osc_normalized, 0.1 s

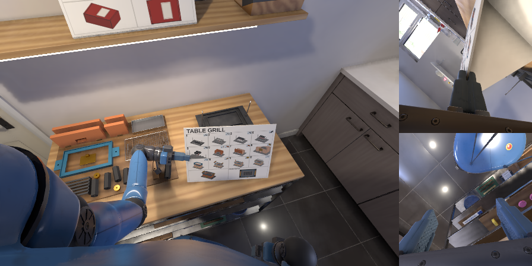R 174 -213 1000, 0 0 -100, 0 100 0, 94. L 483 170 994, 20 -97 -15, 83 25 -50, 3. Base. Camera 101 18 1749, 57 14 -81, 24 -97 0

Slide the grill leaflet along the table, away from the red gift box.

[0.000, 0.000, 0.000, 0.000, 0.000, 0.000, -1.00, 0.020, -0.053, 0.000, 0.000, 0.000, 0.000, 1.00, 0.000, 0.000, 0.000]
